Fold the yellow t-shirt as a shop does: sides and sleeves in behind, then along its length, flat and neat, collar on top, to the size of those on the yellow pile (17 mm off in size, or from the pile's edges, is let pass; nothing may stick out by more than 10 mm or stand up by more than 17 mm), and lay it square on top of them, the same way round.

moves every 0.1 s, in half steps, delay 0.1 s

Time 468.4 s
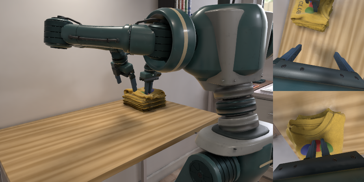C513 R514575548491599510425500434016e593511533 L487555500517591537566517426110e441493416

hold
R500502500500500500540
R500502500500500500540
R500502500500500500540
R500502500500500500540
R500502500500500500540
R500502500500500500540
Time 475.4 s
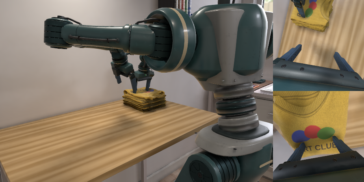C513 R504575559486598516425500434101e583511529 L487555500517591537566517426110e441493416

R500504500
hold
R500502500
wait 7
R498504500
hold
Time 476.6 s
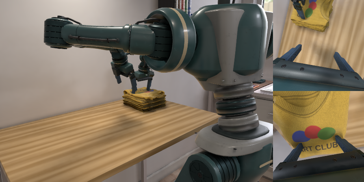C513 R504576559486598516425500434110e583512529 L487555500517591537566517426110e441493416

R500502500
hold
hold
R498492502
R498480502
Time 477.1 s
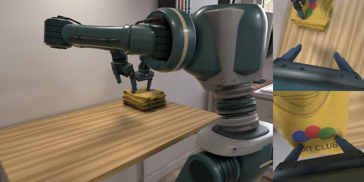C513 R504576559486598516425500434110e583511529 L487555500517591537566517426110e441493416

R498474502
R498474500
R498484500
hold
hold
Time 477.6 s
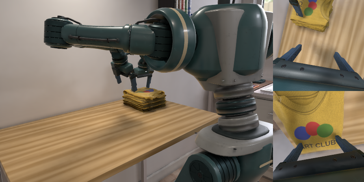C513 R504571560486598516425500434110e583509529 L487555500517591537566517426110e441493416

hold
R500500500500500500460
R496496503502500502460
R493492507505500503460
R488486512507500505460
R483484515507500507460
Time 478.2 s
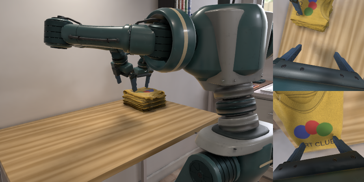C513 R503569561485597518425500434085e582508529 L487555500517591537566517426110e441493416

R481486516510498510460
R481490516510498510460
R485496517507500507460
R485500517503500504467
R486506515
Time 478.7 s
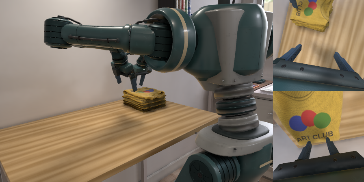C513 R498567565478595524425500434040e581508528 L487555500517591537566517426110e441493416

R488508514500500500500
R490508512
R492508510
R491514508
R493520507
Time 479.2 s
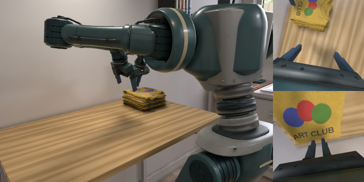C513 R495569568478595524425500434020e576510525 L487555500517591537566517426110e441493416

R493524507
R495526507
R496522503
R498516502
hold
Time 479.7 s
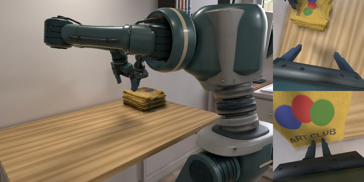C513 R494575569478595524425500434020e573512523 L487555500517591537566517426110e441493416

R500504500
hold
R500502500
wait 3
R500502498
hold
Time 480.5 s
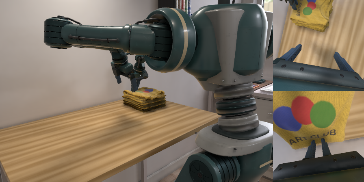C513 R494575569478595524425500434020e573513523 L487555500517591537566517426110e441493416

hold
hold
R500500500500500500540
R500500500500500500540
R500500500500500500540
R500502500500500500540
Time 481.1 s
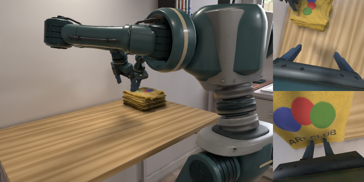C513 R494575569478594524425500434039e573513523 L487555500517591537566517426110e441493416

R500502500500500500540
R500502500500500500540
R500502500500500500540
R500500502500500500540
hold
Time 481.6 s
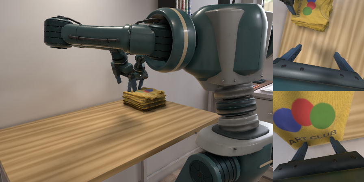C513 R494575569478594524425500434084e573513523 L487555500517591537566517426110e441493416

R498500500
hold
hold
R500502500
R500504500
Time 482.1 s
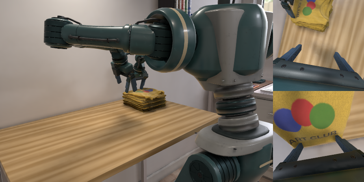C513 R494575569478594524425500434110e573513522 L487555500517591537566517426110e441493416

hold
R500504502
hold
hold
R498504500
hold
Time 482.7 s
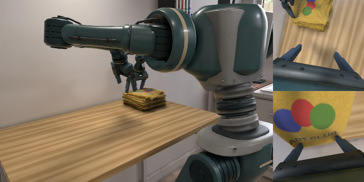C513 R494576569478594524425500434110e572513522 L487555500517591537566517426110e441493416

hold
hold
hold
R500504502
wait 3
R500500500
R500494500
R500488502
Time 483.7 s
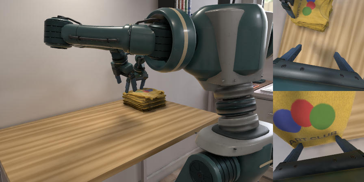C513 R494576569478594524425500433110e572513522 L487555500517591537566517426110e441493416

R500482500
R500476498
R502472498
R504470499497500496500
R504472497495500493500
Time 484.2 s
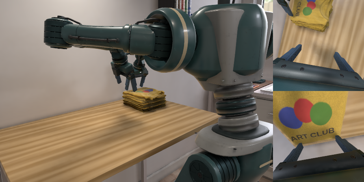C513 R494569569479595524425500434110e573510524 L487555500517591537566517426110e441493416

R503472493492500491500
R507472493490500492500
R509472492490500492500
R510472490490500492500
R510470486492500491500
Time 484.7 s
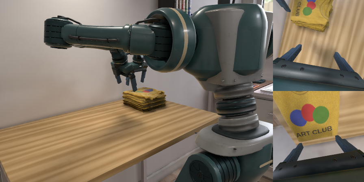C513 R496562567486598516425500433110e569505521 L487555500517591537566517426110e441493416

R514470485492502491500
R514474485490502492500
R512476488493500493500
R508482490495500495500
R507486493495500495500
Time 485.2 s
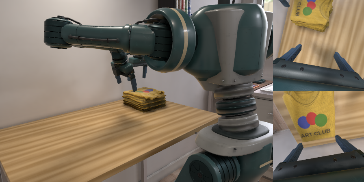C513 R499556563492599510425500434110e568501521 L487555500517591537566517426110e441493416

hold
R502498498
hold
hold
hold
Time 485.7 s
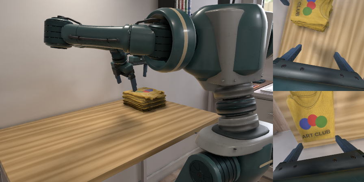C513 R500555563494599508425500434110e568501520 L487555500517591537566517426110e441493416

hold
R505502495
R512504488
R523508480
R528510474498500498500
R531510472
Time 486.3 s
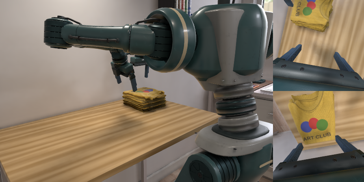C513 R503556559494599508425501434110e576502526 L487555500517591537566517426110e441493416

R531508470
R531510470498500498500
R531510470
R529510470496500499500
R527508473
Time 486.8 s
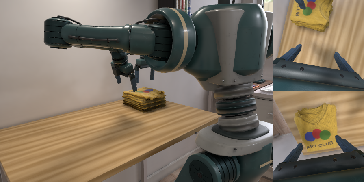C513 R511558552495600507425500434110e588503532 L487555500517591537566517426110e441493416

R522506478
R517506483
R510504490
hold
hold
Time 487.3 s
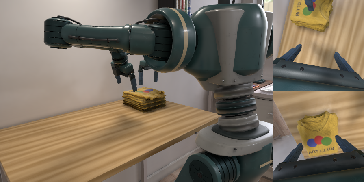C513 R515560548495600506425500434110e592504533 L487555500517591537566517426110e441493416

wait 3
R498498502
hold
R500498500
hold
hold
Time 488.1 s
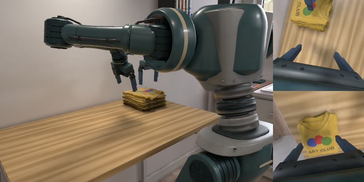C513 R515559548495600506425500434110e592504533 L487555500517591537566517426110e441493416

R508500499500500500460
R518502497500500500460
R531502492500500500460
R539504491500500500460
R543506490500500502460
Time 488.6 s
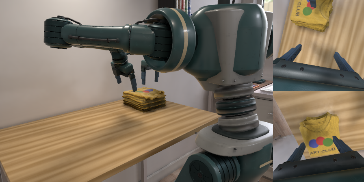C513 R519559547495600506425500434084e598504535 L487555500517591537566517426110e441493416

R545508490500500502460
R543508490502500500460
R539508493502500500460
R533508494500500500460
R531510494500500500463
